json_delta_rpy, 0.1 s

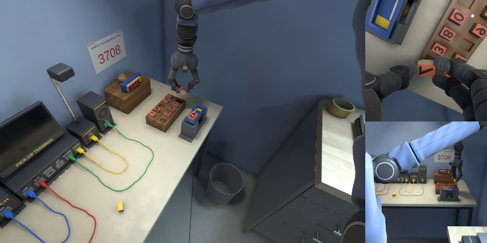R 548 -791 151, 0 0 -100, 96 28 0, 22, tips 0 -23 176, 15 21 178, -15 21 178. Base. Camera 344 -139 665, 19 -65 -74, -94 -34 6

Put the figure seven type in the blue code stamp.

{"arm": {"position": {"x": -6.4, "y": 4.5, "z": 0.8}, "rotation": {"roll": -0.1, "pitch": -0.2, "yaw": 10.0}, "grip": 0.05}}
